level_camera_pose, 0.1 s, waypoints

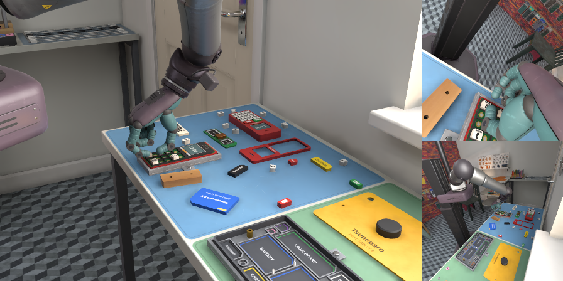R -117 420 847, 0 100 0, -91 0 -41, 4, tips 18 33 107, 18 61 108, 6 43 73, -10 41 63, -21 39 58. Base. Camera 450, 0 41 91, 100 0 0
R471605462500600500409500459004t500500500i500500500m500500500r500500500l500500500 B500500500

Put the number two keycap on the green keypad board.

R474599462500600500414500449006t500498500i500502500m500500502r500500502l500500501 B499500500
